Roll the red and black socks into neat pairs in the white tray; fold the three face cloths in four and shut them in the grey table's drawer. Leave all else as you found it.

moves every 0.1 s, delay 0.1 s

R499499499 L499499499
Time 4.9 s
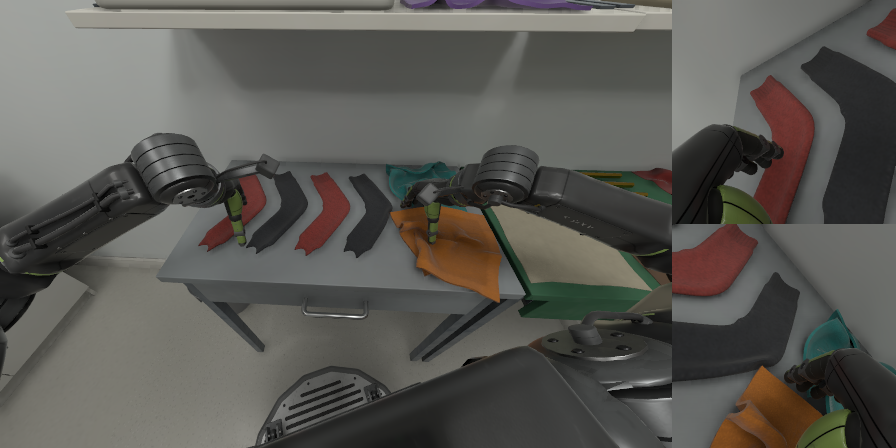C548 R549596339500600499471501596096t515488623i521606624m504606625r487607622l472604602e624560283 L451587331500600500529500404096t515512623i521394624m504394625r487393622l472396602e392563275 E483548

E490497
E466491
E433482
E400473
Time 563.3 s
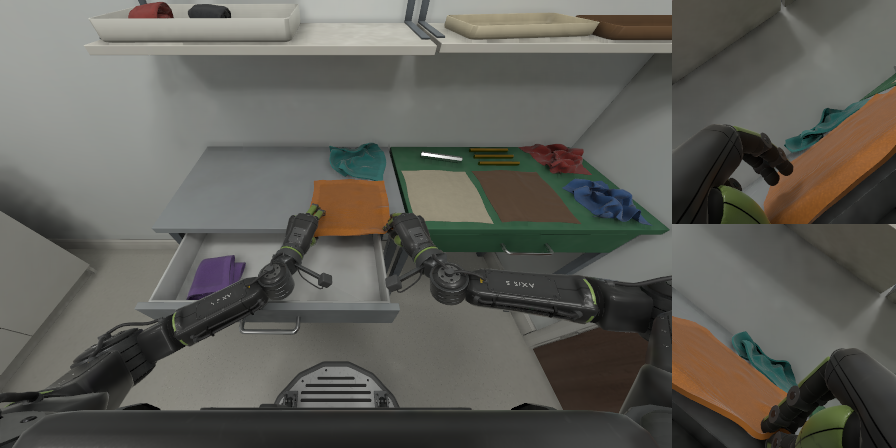C549 R538621347482574564479433572000t513540625i524549625m506552626r490543556l478542551e621577274 L488626355521568570481573434056t515488625i524417625m506418625r490459566l479461559e406612266 E500550

L499496497t500497500i500504500m500504500
L499496498t500496500i500505500m500505500
L499497498499500500500
L499497498t500496500i500505500m500505500
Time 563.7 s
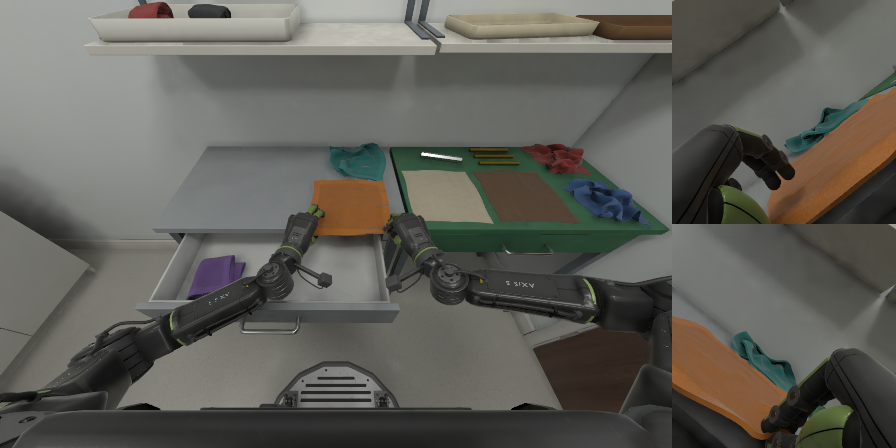C549 R538621347482574564479433572000t513540625i524549625m506552626r490543556l478542551e621577274 L488625354520569569480572434046t515484625i524423626m506423625r490460566l479461559e406612267 E500550

L499497497499500500500t500496500i500505500m500504500
L499497497499500500500t500496500i500505500m500505500
L499497497498500500500t500495500i500504500
L500497496t500496499
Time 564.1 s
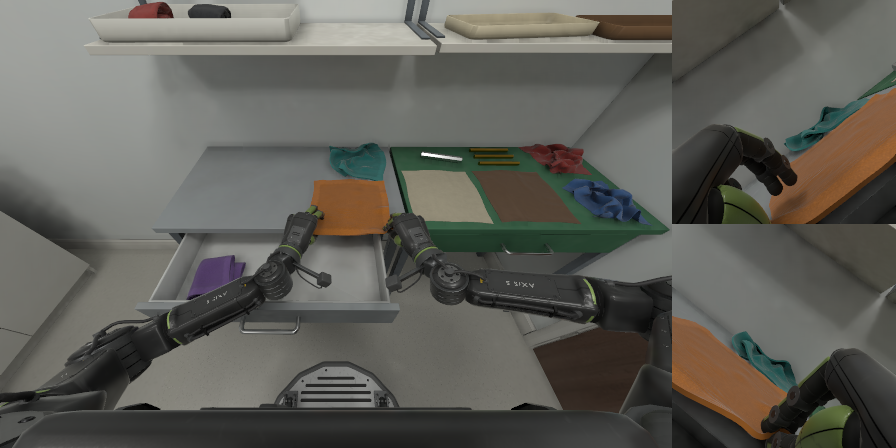C549 R538621347482574564479433572000t513540625i524549625m506552626r490543556l478542551e621577274 L487624353520571568480571432037t515480625i524428626m506428625r490460566l479461559e405611267 E500550

L500497496499500501500t500491498i500505499m500504499r500500498l500500499
L499497496499500501500t500495500i500505500m500505500r500500501l500500501
L499497497499500500500r500500501l500500501
L499497497499500500500t499499501i500504501m500504501
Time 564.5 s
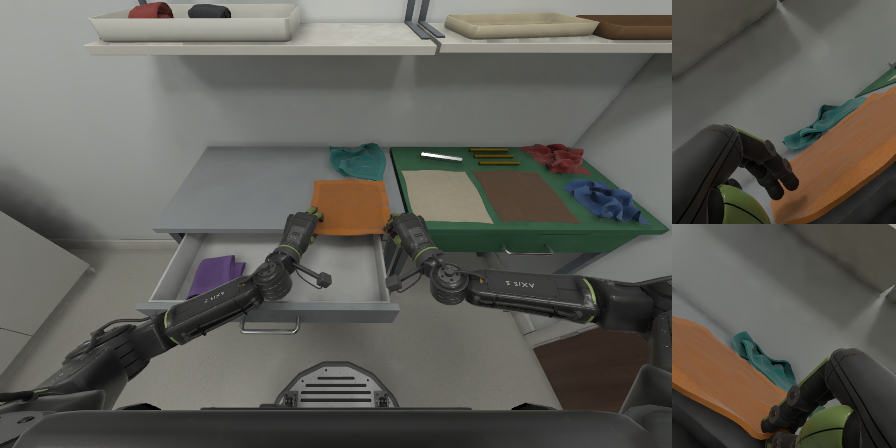C549 R538621347482574564479433572000t513540625i524549625m506552626r490543556l478542551e621577274 L487623351520572567480569431025t515473624i524433625m506433625r490460566l479461560e404610267 E500550

L499497497499500500500t499500500i500501500m500500501
L499498497499500500500t500495499i500503499m500503499r500500499l500500499
L499498497499500501500t500495500i500504500m500504500r499500500
L499497496t500497499i500503499m500502499r500500499
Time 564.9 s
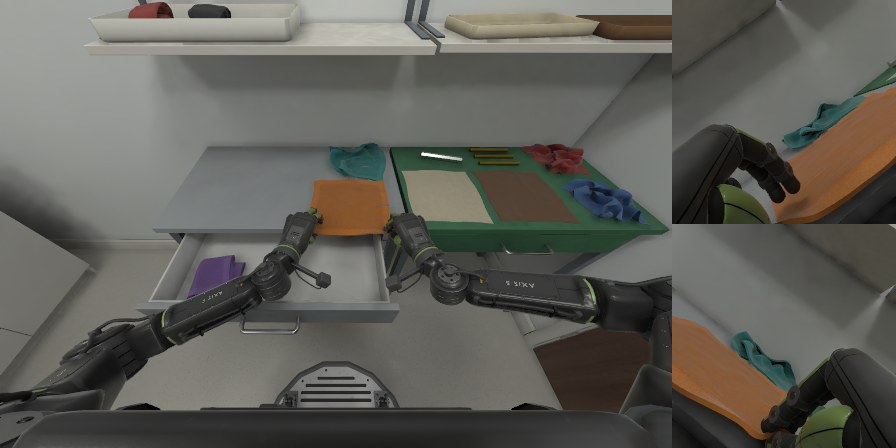C549 R538621347482574564479433572000t513540625i524549625m506552626r490543556l478542551e621577274 L487623350519573565479568430019t515470624i524437625m506436625r490460566l478461559e404610267 E500550

L499497496499500500500t500494498i499504499m500503499r500500498l501500498
L499498497t500496500i500505500m500505500r500500501l501500501
L499497497t500499501i500502501m500504501r500500501
L499497497t500500502i500503501m500503501l500500501
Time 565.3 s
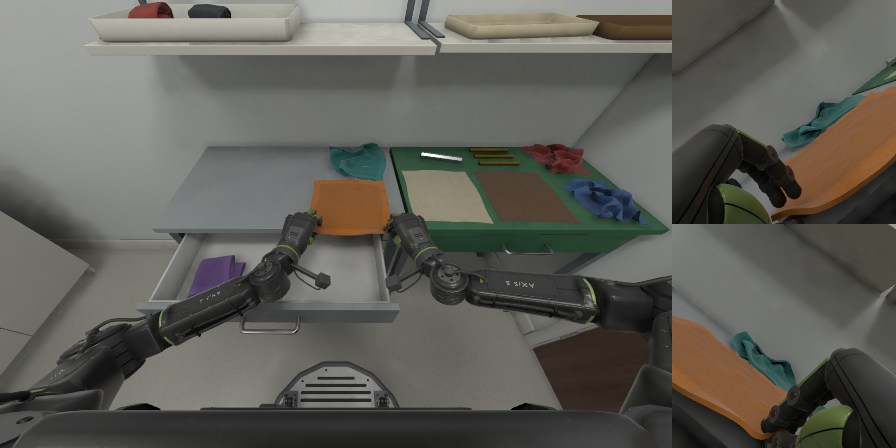C549 R538621347482574564479433572000t513540625i524549625m506552626r490543556l478542551e621577274 L487622349519574565479567429010t515466624i524441625m506441625r490460566l479461559e403609267 E500550

L499498497t500497501i500505500m500505500
L499498497t500495500i500506500m500505500
Lt500494500i500506500m500505500
Lt500494500i500506500m500505500
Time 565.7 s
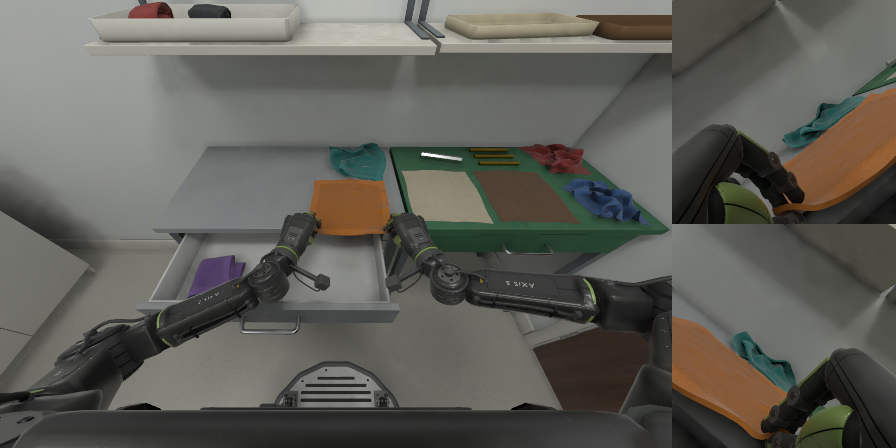C549 R538621347482574564479433572000t513540625i524549625m506552626r490543556l478542551e621577274 L487621348519574565479567429001t515463625i524447626m506446626r490460566l479461559e403609267 E500550

Lt500494500i500507499m500506500
Lt500492499m500506499
L500499499i499504499m500503499
Lt501488496i498506498m499505497r500500499l500500499
Lt502483494i497508497m499508495r500500497l500500497
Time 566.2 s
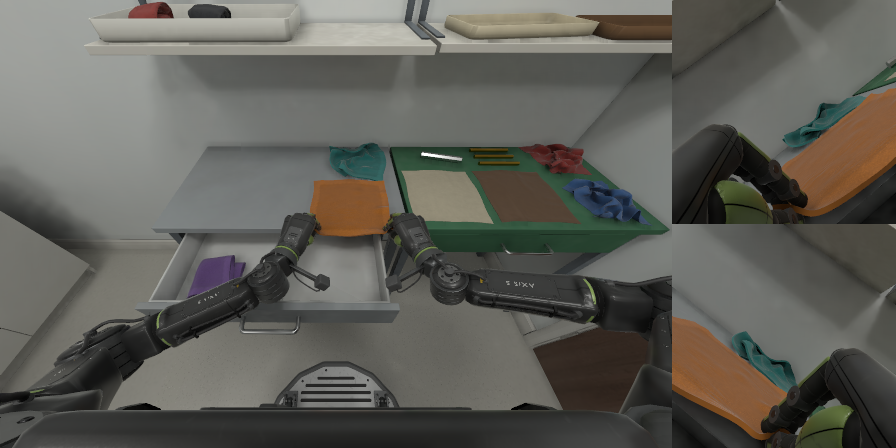C549 R538621347482574564479433572000t513540625i524549625m506552626r490543556l478542551e621577274 L487621348519574565479567429000t514462626i525450626m506448627r490460566l479461559e403609267 E500550

Lt502480492i497510496m499510494l501500497
R500497500 L500498499499500500500m499510495r500500497
R500490501499500500500e502491503 L500490499498500501500r500500497l501499498
R500481502498500500500 L500481500498500501500l501500498
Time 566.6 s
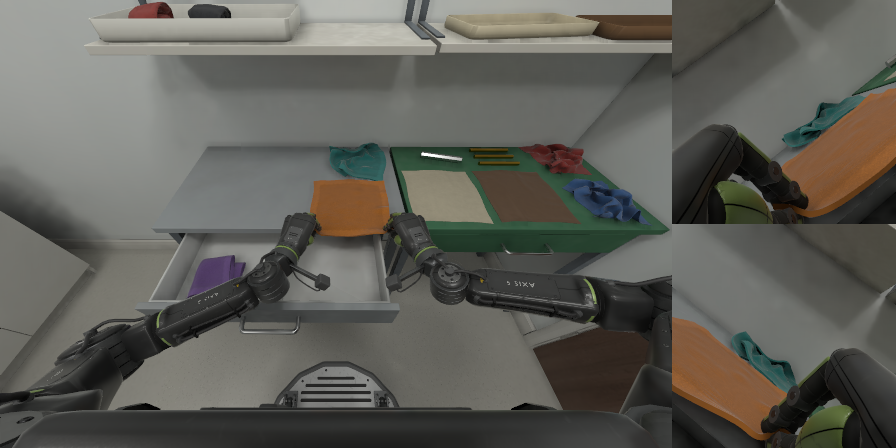C549 R538620347482575564480434572000t513540625i524549625m506552626r490543556l478542551e621576275 L487620348518575564479566428000t514461625i525452625m507448626r490460562l479460556e402609268 E500550

R500477501497500499500 L500477500497500501500r500500497l500500498
R500477500496500498500 L499476500496499501500r500500497l500500498e498488517
R499476500496500499500 L499476500496500501500l500500498
R498476500496500499500 L499476499496500501500r500499497l500499498
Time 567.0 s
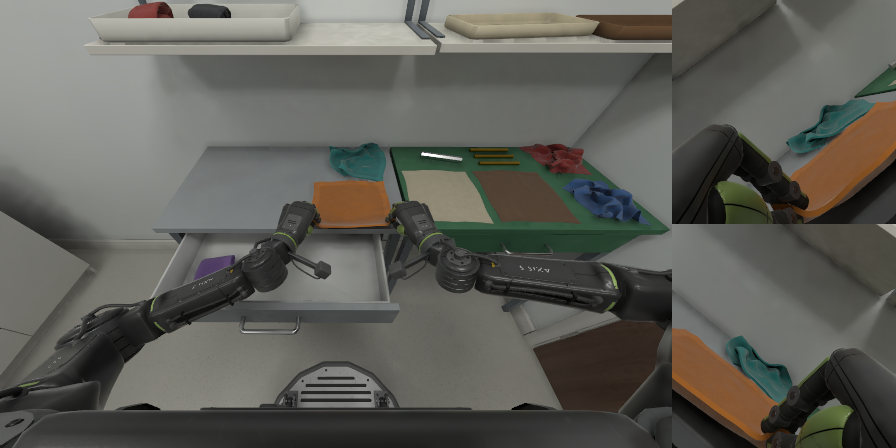C549 R538609348483579559479438576000t513540625i524549625m506552626r490543556l478542551e622570275 L487609348517579559478561424000t514461625i525452625m507449626r490460559l479460553e402604274 E500550

R496477499496500499500 L496477499496500501500l500499498
R494478497496500499500 L494477498496500501500i496507497
R491478497496500498500 L492478497496500501500r499499499l500499499
R490478497496500498500e496484512 L491478497496500501500
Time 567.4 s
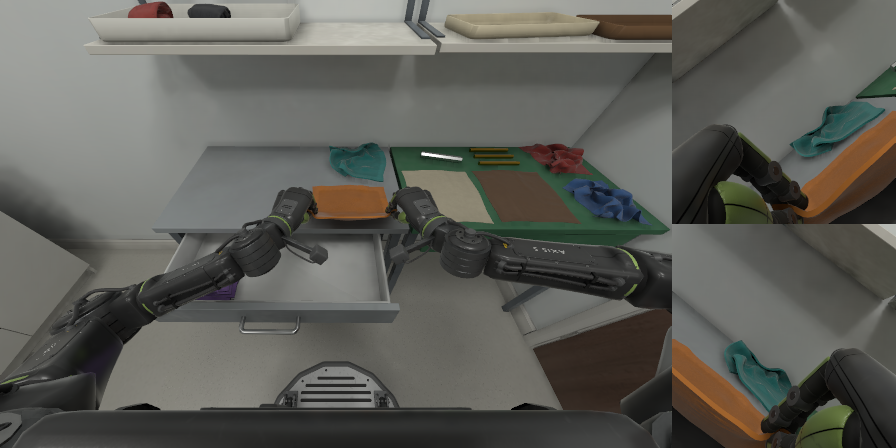C549 R536600347485583554478444580000t513540625i524549625m506552626r490543556l478542551e622564278 L484600347516583554477556421000t514461625i524451625m506449626r490459557l478459551e401599279 E500550

R490479497496500499500 L490479497496500501500i497508497r500499499
R490480496496500499500 L490479497496500502500r500498499
R489479496495499499500 L490479496496500502500
R489480496496499498500 L490479497496500501500e493482508
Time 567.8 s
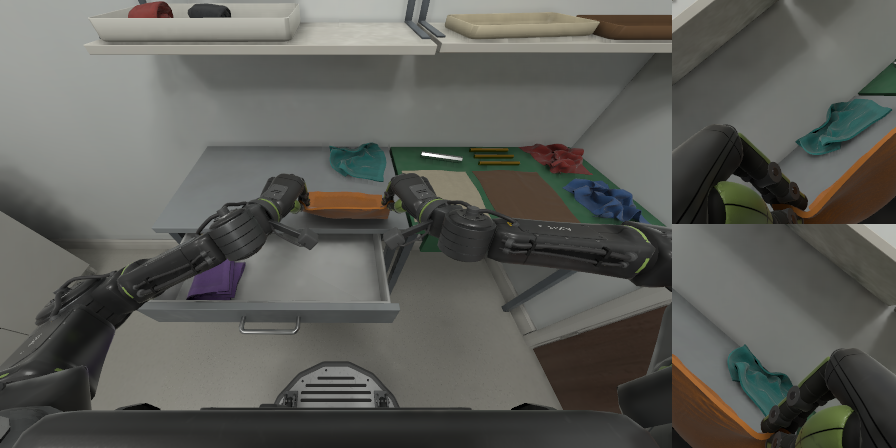C550 R532593346486586549476449583000t513540625i524549625m506552626r490543556l478542551e619558283 L480593346514586550476551418000t514461625i524452625m506449626r490457556l478459551e398593283 E500550

R489479496496500498500 L489479497495500501500
R488480496496500499500 L488479496495500501500
R488480497496500499500 L489480496496500501500
R488480496496500499500 L489480496496500501500
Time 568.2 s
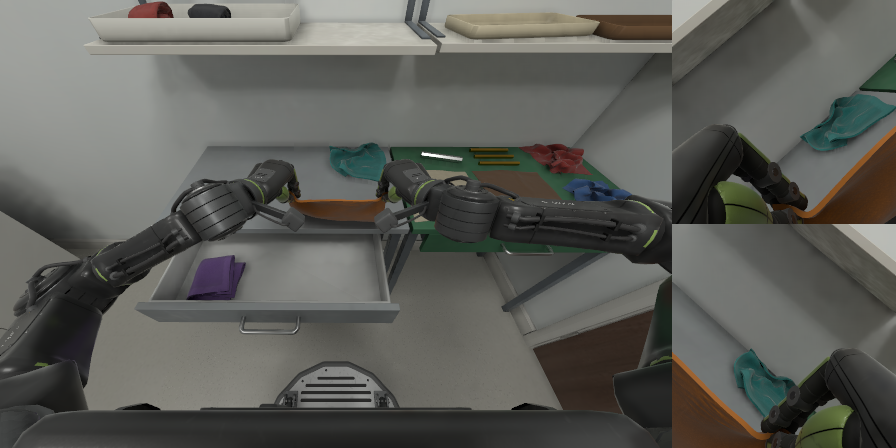C550 R527585345487589544475454586000t513540625i524549625m506552626r490543556l478542551e615553288 L476585345513589544475546415000t514461625i524452625m506449626r490457556l478458551e396585285 E500550

R488480496496500499500 L488481496496500501500
R488481496496500499500e489483511 L487481496497500501500
R487481496497500499500e488482511 L487481496497500501500
R486482495497500499500 L486482496496499501500
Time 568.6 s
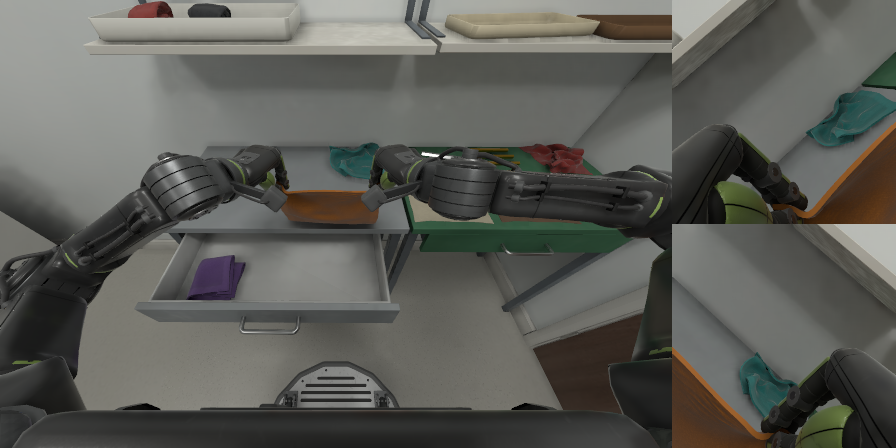C550 R522577343489592539475460588000t513540625i524549625m506552626r490543556l478542551e610546293 L470577343512591539474541412000t514461625i524452625m506449626r490457556l478458551e393579286 E500550

R486482495497500499500 L486482496496500501500
R486483496496500499500 L486482496496500501500
R486482496496500499500 L486482495497500501500
R486483495497500499500 L486483495497500501500
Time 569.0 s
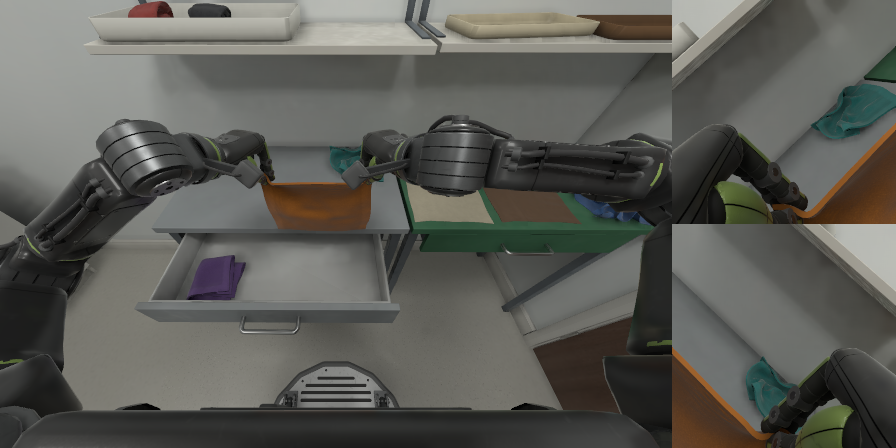C550 R516570341490594533474465590000t513540625i524549625m506552626r490543556l478542551e604540298 L464570341510594534474535410000t514461625i524452625m506449626r490457556l478458551e390573286 E500550

R486483495497500499500 L486483495497500501500
R486484495497500499500 L487484495497500501500
R491490496 L492489497498500501500
R498496498
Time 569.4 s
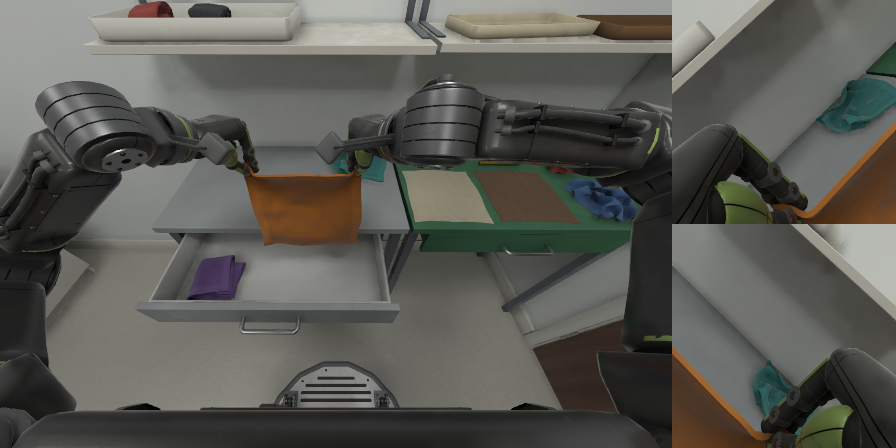C550 R510564339491595530474469591000t513540625i524549625m506552626r490543556l478542551e598535301 L459564340509595530474531409000t514461625i524452625m506449626r490457556l478458551e388569285 E500550

L501499499
hold
hold
hold
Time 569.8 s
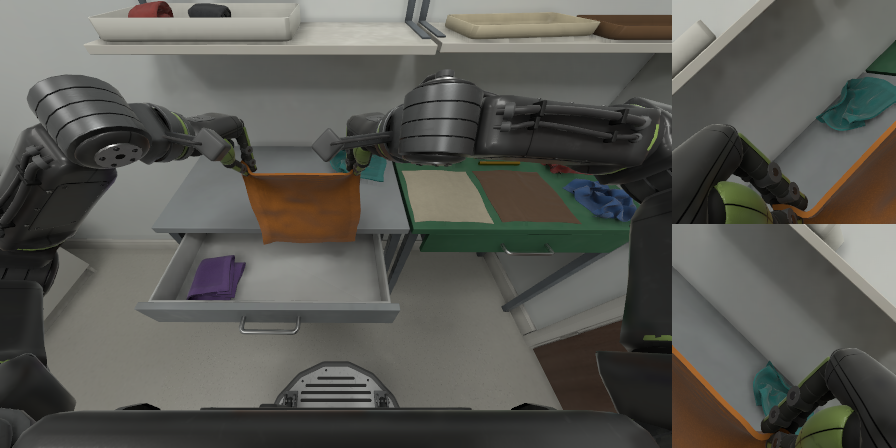C550 R511564339491595530474469591000t513540625i524549625m506552626r490543556l478542551e598535301 L459564340509595530474531409000t514461625i524452625m506449626r490457556l478458551e387569285 E500550

R501499499
R502499499 L501499498
hold
hold
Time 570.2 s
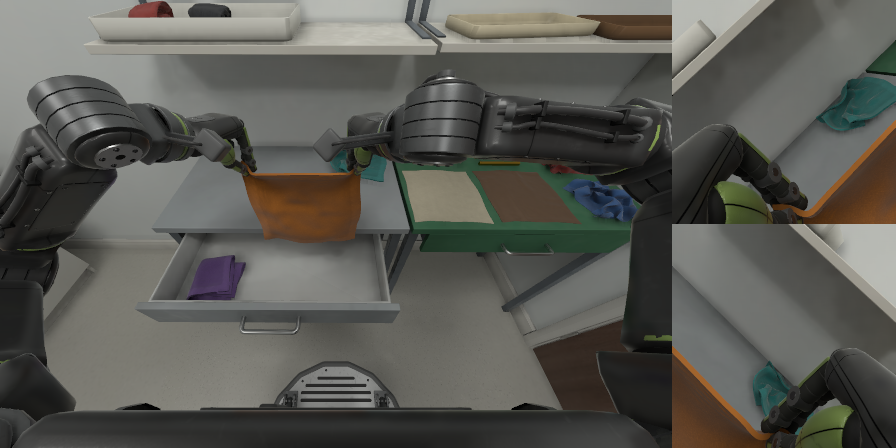C550 R511564340491595530474469591000t513540625i524549625m506552626r490543556l478542551e598535301 L459564340509595530474531409000t514461625i524452625m506449626r490457556l478458551e387569285 E500550

hold
hold
B500504500
B501512500
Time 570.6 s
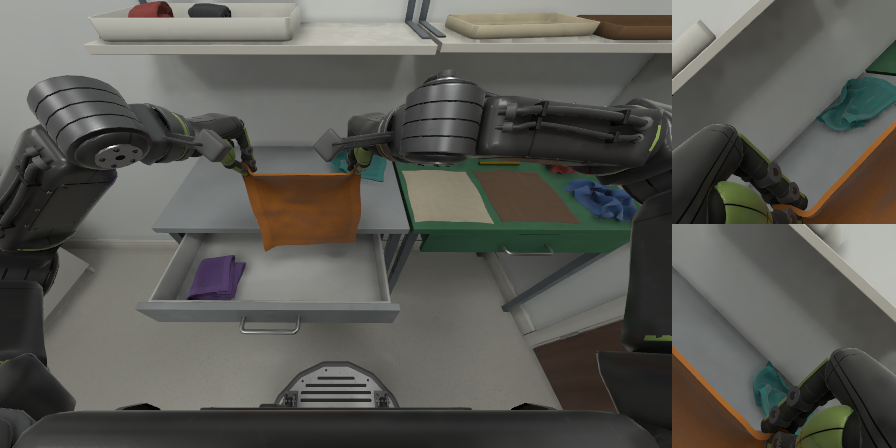C550 R511564340491595530474469591000t513540625i524549625m506552626r490543556l478542551e598535301 L459564340509595530473531409000t514461625i524452625m506449626r490457556l478458551e387569285 E500550

B501522500
B501531500
B502540500
L498499499 B502547499
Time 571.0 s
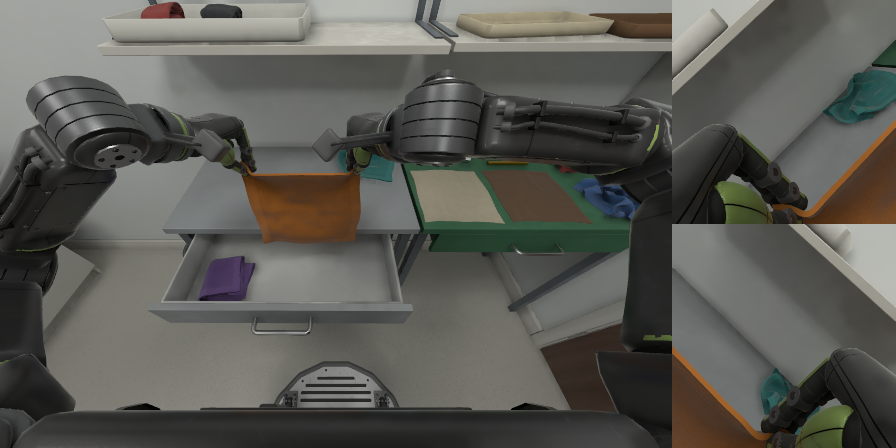C549 R510564340491595530474469591000t513540625i524549625m506552626r490543556l478542551e597535301 L459564340509595530474531409000t514461625i524452625m506449626r490457556l478458551e386569285 E500550

B502552499
B502557499
B503561500
B503563500
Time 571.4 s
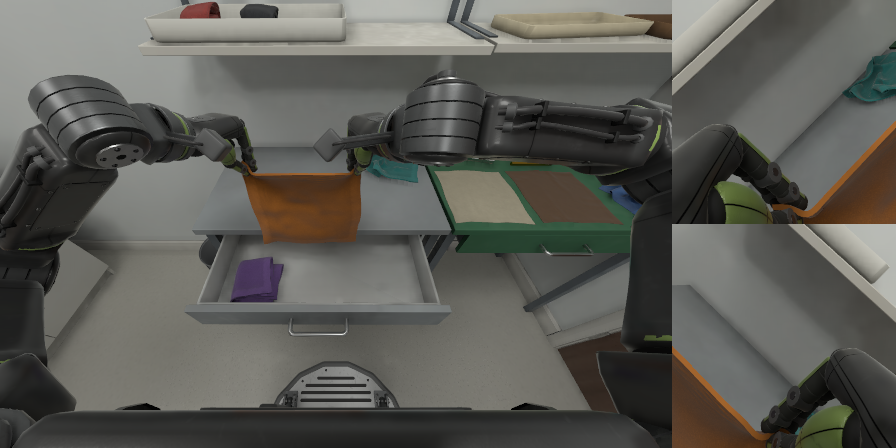C550 R511564340491595530474469591000t513540625i524549625m506552626r490543556l478542551e598535301 L459564340509595530474531409000t514461625i524452625m506449626r490457556l478458551e387569285 E500550

L499499499 B503564500
B503563499
B503561499
B503558499
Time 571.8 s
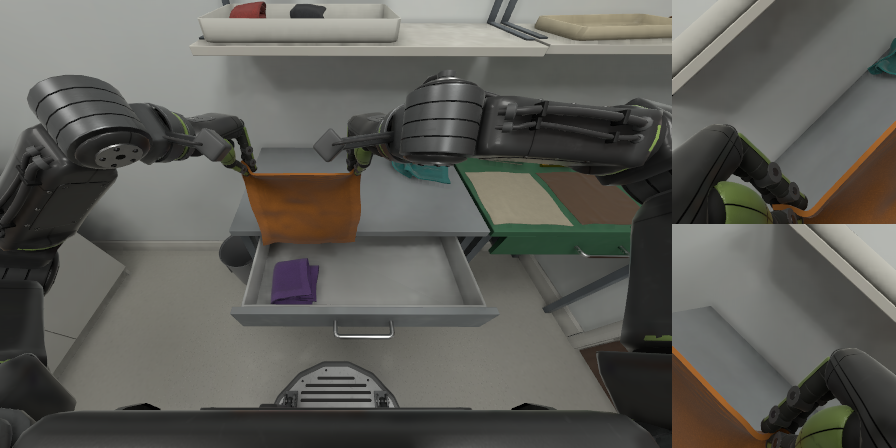C550 R511564339491595530474469591000t513540625i524549625m506552626r490543556l478542551e599535301 L459564340509595530474531409000t514461625i524452625m506449626r490457556l478458551e388569285 E500550

B502553500
B502546500
B502539500
B501532500
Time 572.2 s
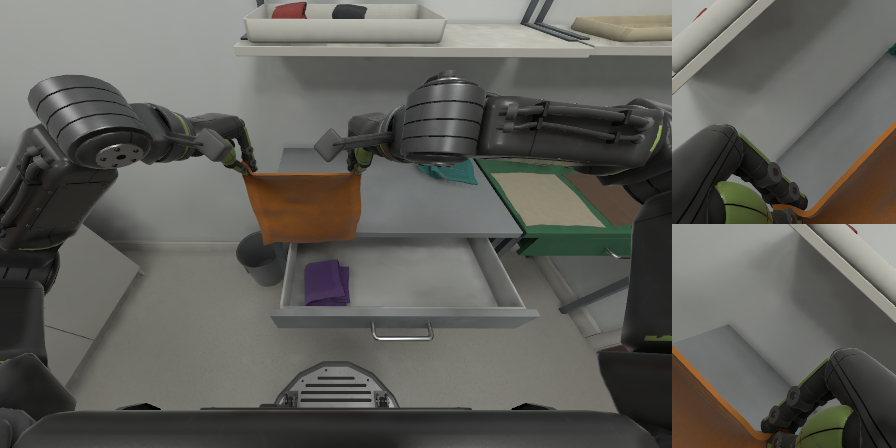C550 R511564339492595530474469591000t513540625i524549625m506552626r490543556l478542551e600535301 L460564340509595530474531409000t514461625i524452625m506449626r490457556l478458551e389569285 E500550

B501522500
B501513500
hold
hold
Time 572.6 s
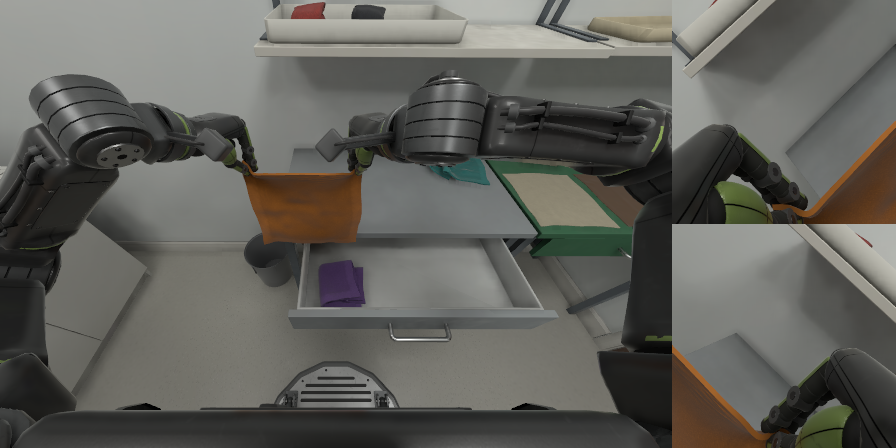C550 R512564339492595530474469591000t513540625i524549625m506552626r490543556l478542551e600535300 L460564340509595530473531409000t514461625i524452625m506449626r490457556l478458551e389569286 E500550

hold
hold
hold
hold
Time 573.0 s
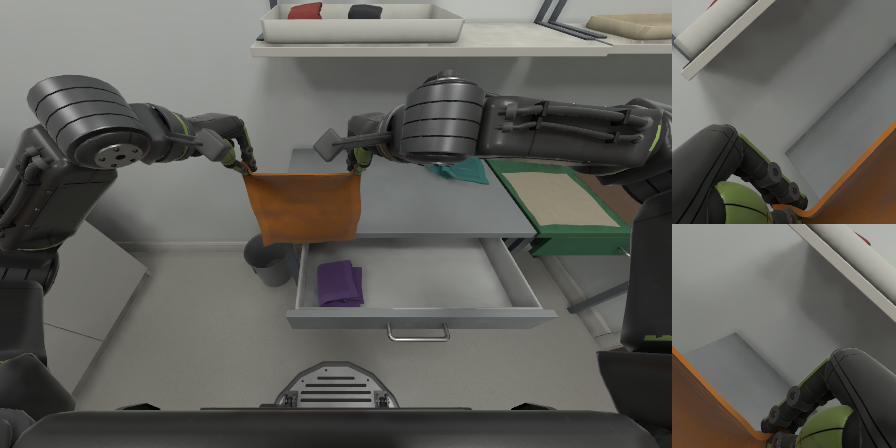C550 R511564340491595530474469591000t513540625i524549625m506552626r490543556l478542551e598535301 L459564340509595530474531409000t514461625i524452625m506449626r490457556l478458551e387569285 E500550

hold
hold
hold
hold
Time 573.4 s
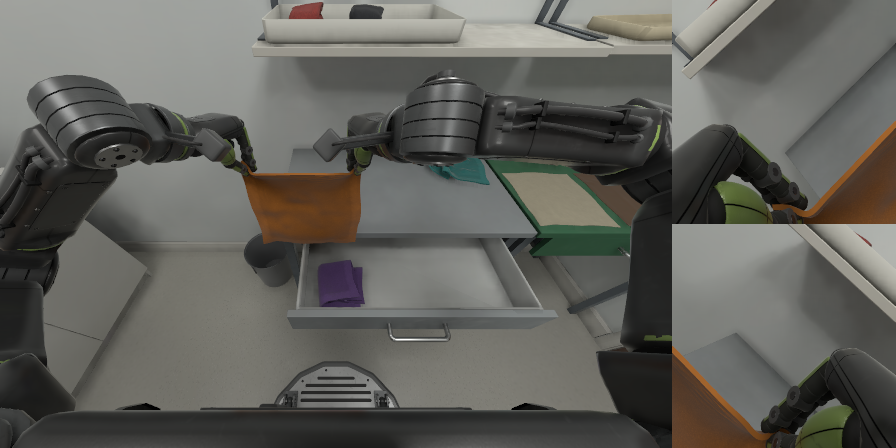C550 R511564340491595530474469591000t513540625i524549625m506552626r490543556l478542551e598535301 L459564340509595530474531409000t514461625i524452625m506449626r490457556l478458551e387569285 E500550

hold
hold
hold
hold
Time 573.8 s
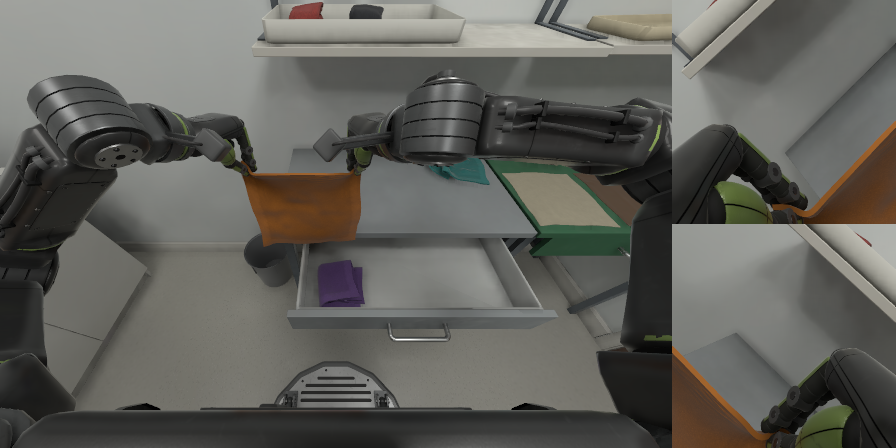C550 R511564340491595530474469591000t513540625i524549625m506552626r490543556l478542551e598535301 L459564340509595530474531409000t514461625i524452625m506449626r490457556l478458551e388569285 E500550

R497506499 L498506499
R495513500 L495513499
R494517500 L494517500
R496516502 L495516501500499501500
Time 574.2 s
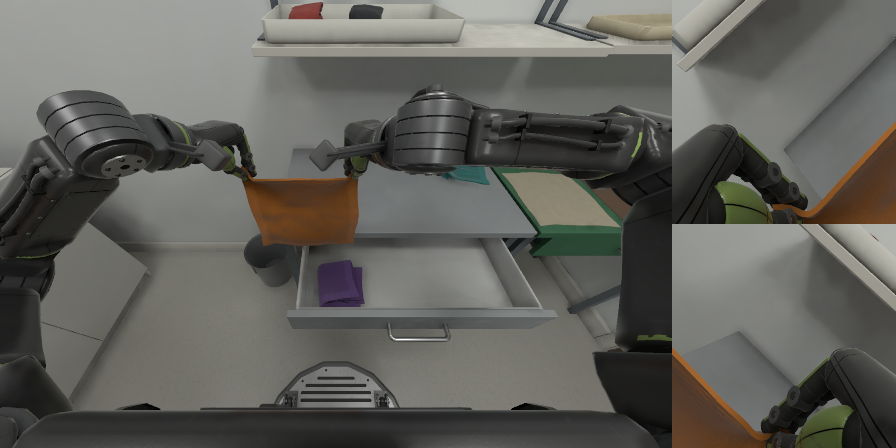C550 R509569340491595530474469591000t513540625i524549625m506552626r490543556l478542551e597538302 L457569340509595530474531409000t514461625i524452625m506449626r490457556l478458551e385571281 E500550

R498514506 L498514505
R500512510 L500512510
R501510513 L501510513
R501509514 L501509514
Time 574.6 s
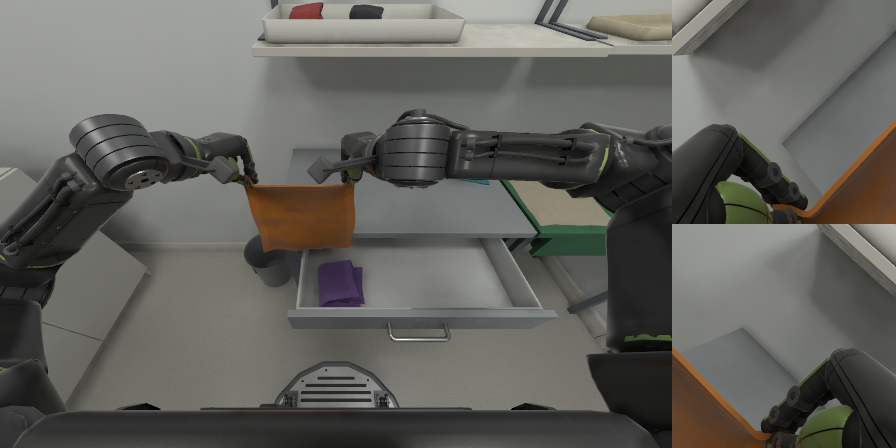C550 R508575344491595530474469591000t513540625i524549625m506552626r490543556l478542551e596542304 L457575344508595530474531408000t514461625i524452625m506449626r490457556l478458551e385574280 E500550

R501508515 L501508515
R501508515 L501508515
R501507515499500500500e498501501 L500508515500500500500
R500507515 L500507515499500500500
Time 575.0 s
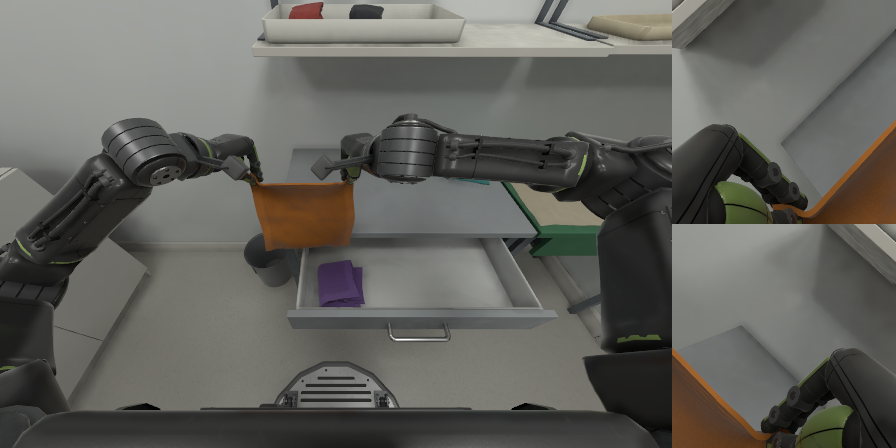C550 R508579352492595529474470592000t513540625i524549625m506552626r490543556l478542551e596544304 L457579352508595529474530408000t514461625i524452625m506449626r490457556l478458551e387576281 E500550

R500507515499500500500 L501507515498500500500
R501507515498500499500 L501506515498500501500
R501507515498500499500 L501506515498500501500
R501507515498500500500 L501507515498500501500
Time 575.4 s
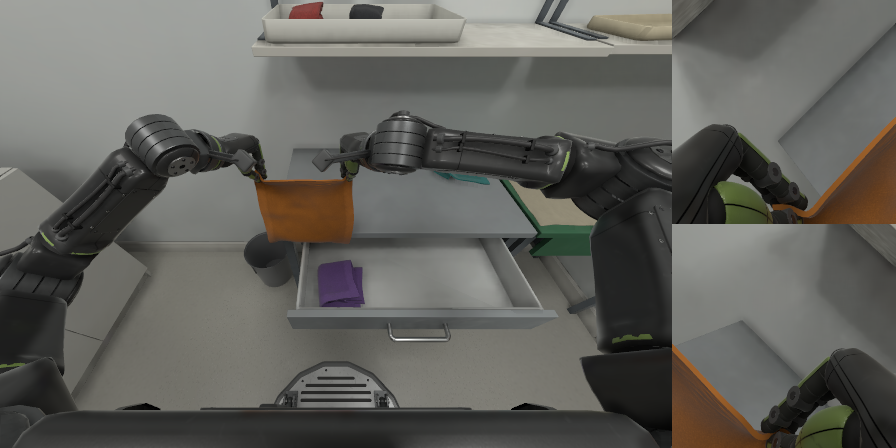C550 R508582358493596526473473592000t513540625i524549625m506552626r490543556l478542551e594545305 L457582358507596526474527407000t514461625i524452625m506449626r490457556l478458551e390577284 E500550

R501507515498500500500 L500508515498500501500
R501508515498500499500 L500508515498500501500
R500509515498500499500 L500508515
R500509514498500500500 L501509514499500500500
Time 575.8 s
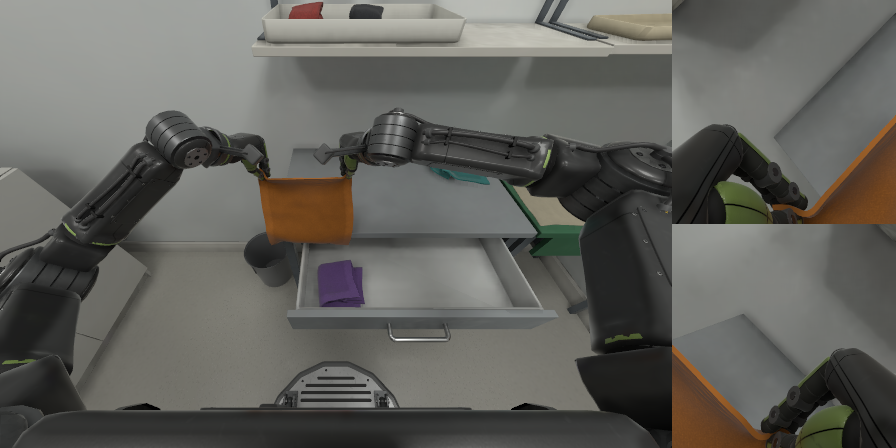C550 R508587365494597522473477593000t513540625i524549625m506552626r490543556l478542551e592547306 L457587365506597523473523407000t514461625i524452625m506449626r490457556l478458551e393578287 E500550

R501509513498500500500 L501509513498500500500
R501509513 L500509513498500501500
R501510514499500499500 L500509514
R500511514498500499500e491501504 L500511514499500501500
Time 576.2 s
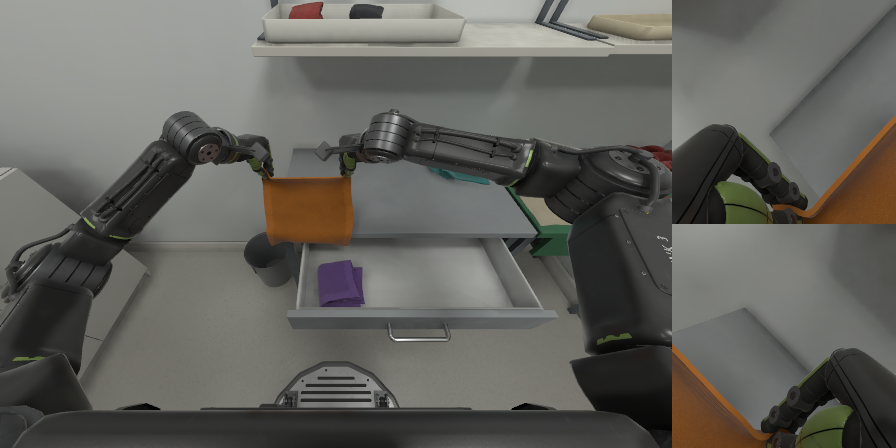C550 R508591371494598520473479594000t513540625i524549625m506552626r490543556l478542551e589550308 L457591371506598520473521406000t514461625i524452625m506449626r490457556l478458551e396580289 E500550

R500510513498500500500 L501511513498500501500
R501510513498500500500 L501510512498500501500
R501511512 L501510512498499500500
R500511512498500499500 L500511513498500501500
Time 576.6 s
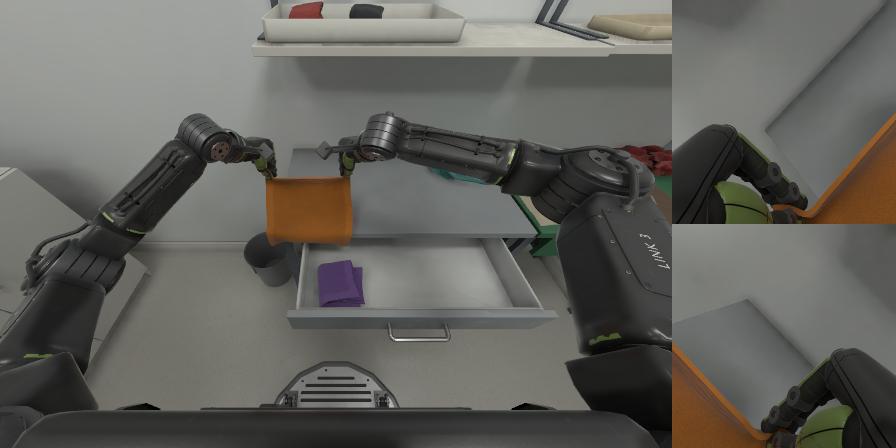C550 R508596377495598517473482594000t513540625i524549625m506552626r490543556l478542551e586551309 L457596377505598517473517405000t514461625i524452625m506449626r490457556l478458551e400580292 E500550

R501511512498500499500 L500512512498500501500
R500512512498500499500 L501512512498500501500
R501512512497500499500 L500512512497500501500
R500512512497500500500 L500511512497500501500
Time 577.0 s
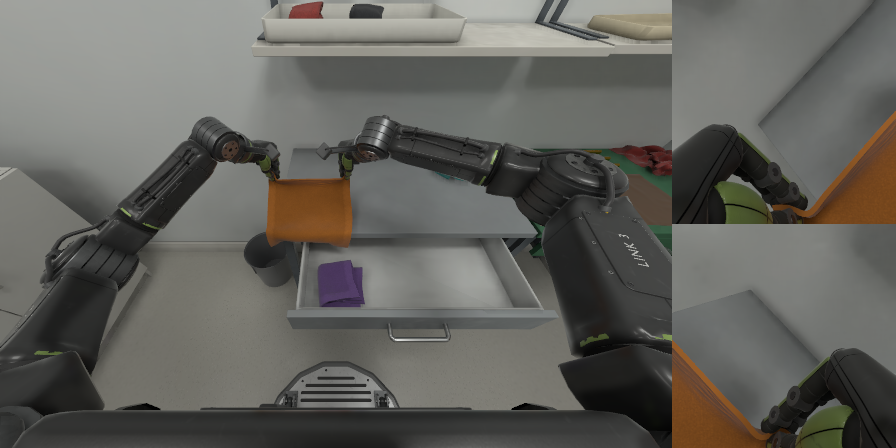C550 R508602382497599513472487595000t513540625i524549625m506552626r490543556l478542551e582553310 L457602382503599513473513405000t514461625i524452625m506449626r490457556l478458551e404581295 E500550

R501511513498500500500 L500511512
R501510513 L501510512499500501500
R501507514 L501508513
R500506513500500500500 L501506513
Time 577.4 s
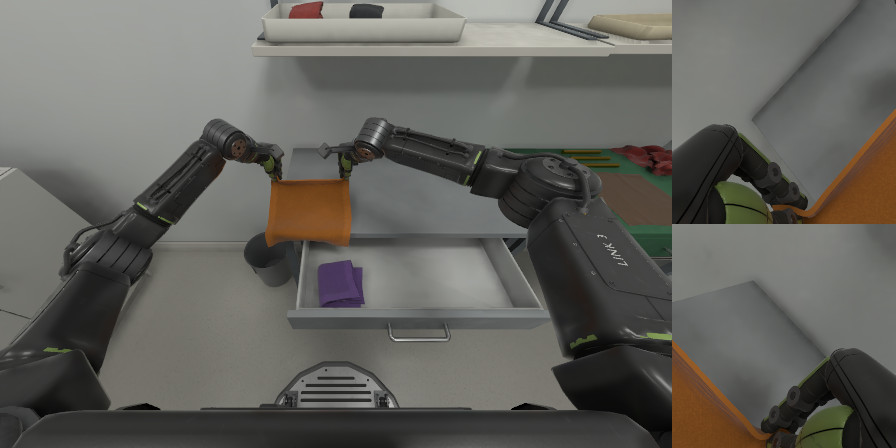C550 R508607388497599511472489595000t513540625i524549625m506552626r490543556l478542551e577556312 L457607388502599510473510404000t514461625i524452625m506449626r490457556l478458551e409581298 E500550

L500503508
R501500502
R501498499
hold
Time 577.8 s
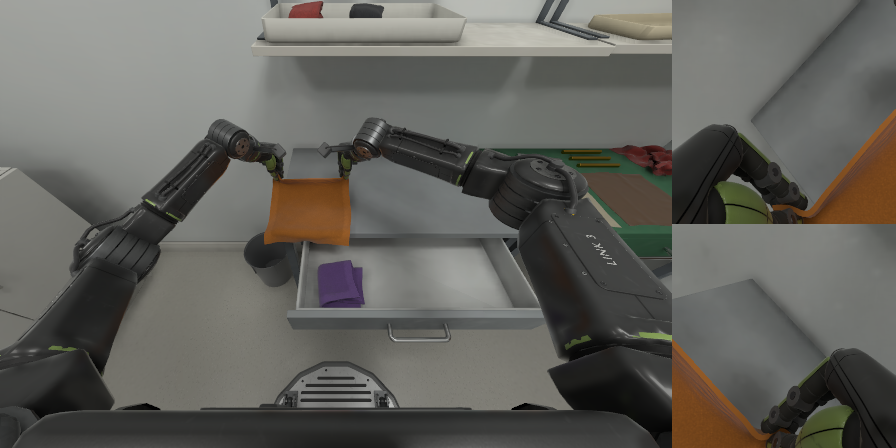C550 R508608390497599510472489595000t513540625i524549625m506552626r490543556l478542551e575557312 L457608390502599510472511404000t514461625i524452625m506449626r490457556l478458551e410581298 E500550

hold
hold
hold
R501499502 L500499501
R501498504 L500498503
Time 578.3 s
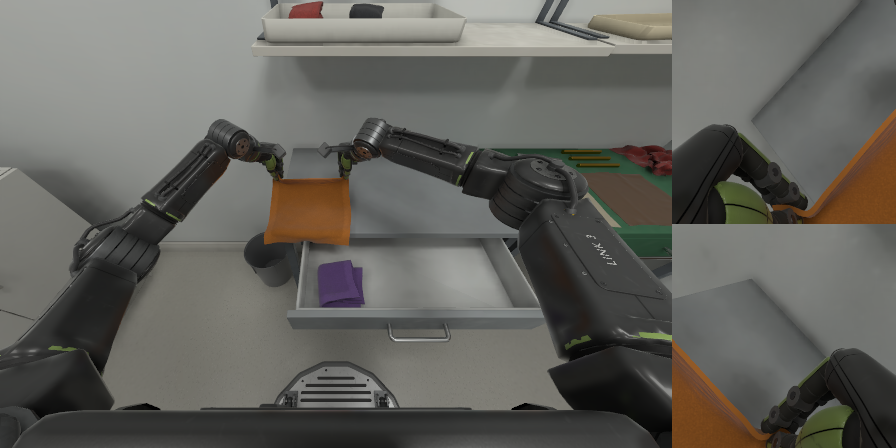C550 R508608391497599510472489595000t513540625i524549625m506552626r490543556l478542551e575557312 L457608391502599510473511404000t514461625i524452625m506449626r490457556l478458551e410581299 E500550

R500498506 L501498505
R501499507 L501499506
R501499506 L501499505
R501499505 L500498504
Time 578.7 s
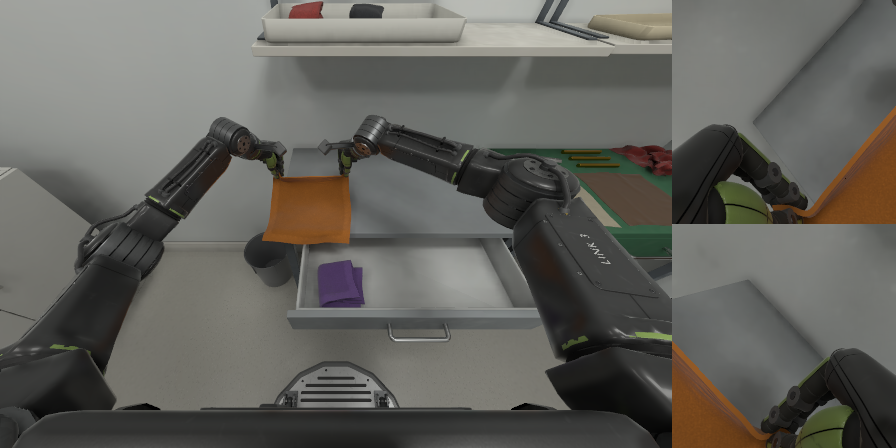C550 R508608394497599510472489595000t513540625i524549625m506552626r490543556l478542551e573557312 L457608393502599510473510404000t514461625i524452625m506449626r490457556l478458551e412580300 E500550

L500498501
hold
R500498499
hold
hold
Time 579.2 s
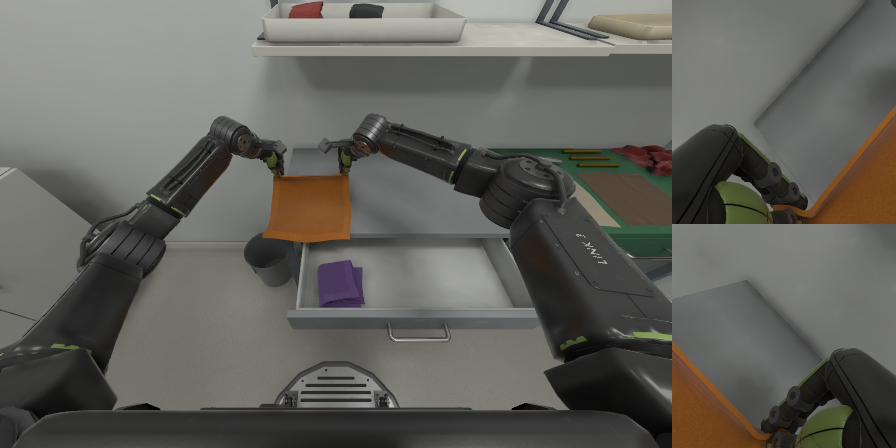C550 R508608395497599510472489595000t513540625i524549625m506552626r490543556l478542551e572557313 L457608394502599510473511404000t514461625i524452625m506449626r490457556l478458551e413580300 E500550

hold
R501496493501500500500 L500496493501500499500
R500494487502500500500e510495498 L500492487503500499500
R500492484503500501500e514495497 L500491483504500499500e485503490
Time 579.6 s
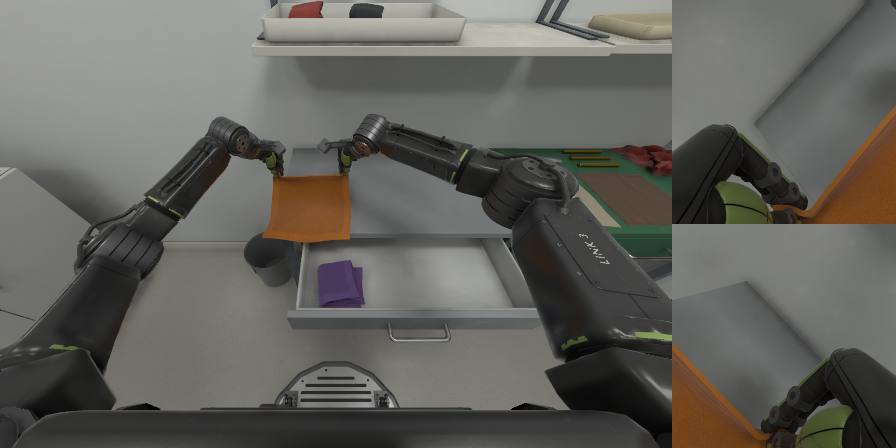C550 R508607392497599512472488595000t513540625i524549625m506552626r490543556l478542551e574556312 L457607391503599512473513405000t514461625i524452625m506449626r490457556l478458551e410581298 E500550

R500493483504500501500e514498496 L500492483505500499500e484503489
R500495483504500501500e515500495 L500494483505500499500
R500495484505500502500 L501496483505500498500
R501496484505500502500 L501495483506500498500
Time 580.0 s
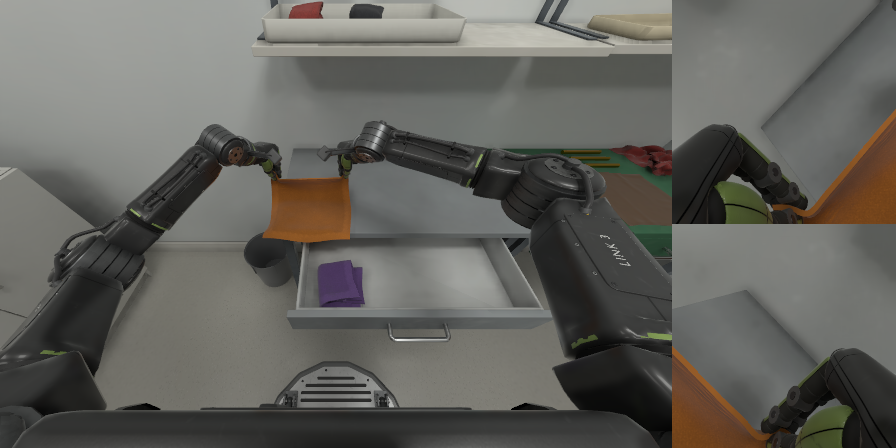C550 R508605386495598519473480594000t513540625i524549625m506552626r490543556l478542551e581556310 L457604385505598520473521406000t514461625i524452625m506449626r490457556l478458551e403583293 E500550

R501497483505500502500 L500496483506500498500
R501496483505500502500 L500496483506500498500
R500496483506500502500 L500496482506500498500
R501496484506500501500 L501496482507500498500
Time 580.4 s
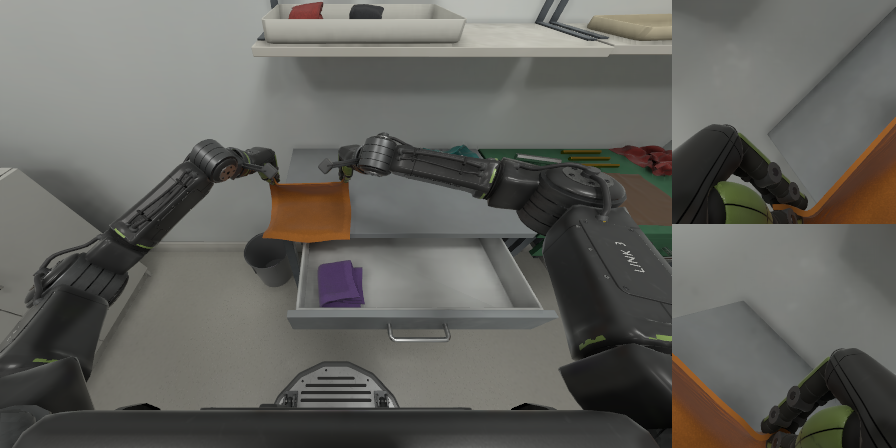C550 R508603380492596527473472592000t513540625i524549625m506552626r490543556l478542551e587558308 L456603378508595529474530408000t514461625i524452625m506449626r490457556l478458551e397586286 E500550

R501497483506500502500 L500498482507500498500
R501497483507500502500e510505495 L501498482507501498500
R501498483507500502500e509506495 L500499483508500498500
R500499483507500502500e510509494 L500501483508500498500
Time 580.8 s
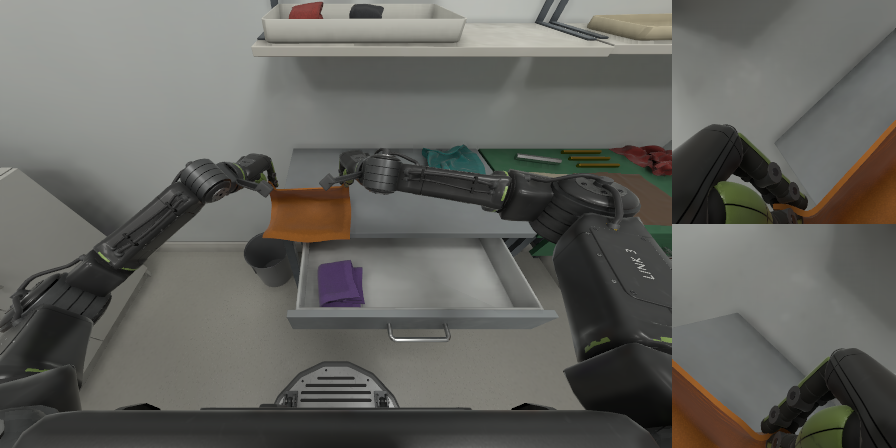C550 R508602373489593536474462589000t513540625i524549625m506552626r490543556l478542551e591560306 L456602371511591540475541412000t514461625i524452625m506449626r490457556l478458551e392589278 E500550

R501501483508500502500e508511494 L500502483508500498500
R501503483508500502500 L500504483508500498500
R501504484507500502500 L501505483508500498500
R501505484507500502500 L501506483508500498500
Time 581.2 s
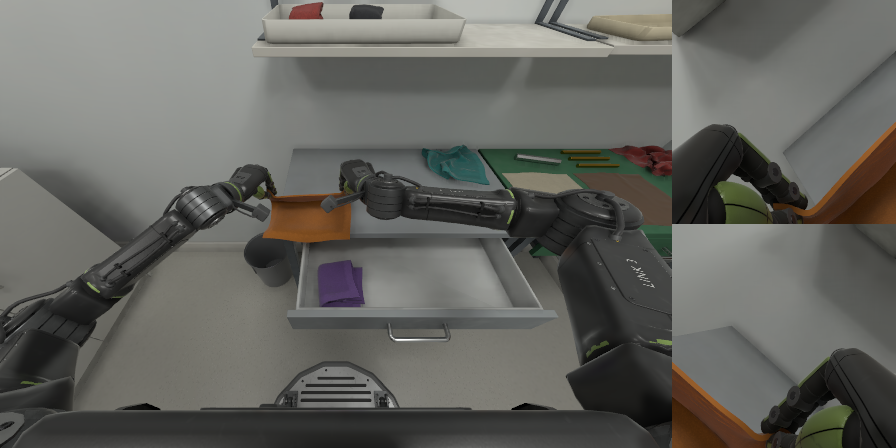C550 R508603367487587547476452584000t513540625i524549625m506552626r490543556l478542551e595566303 L456604364514585550477552418000t514461625i524452625m506449626r490457556l478458551e389594269 E500550

R501505484508500502500 L501507483508500498500
R501506484508500503500 L500508484508500498500
R501507485508500503500 L500508485508500498500
R501508485507500502500 L501509486507501498500
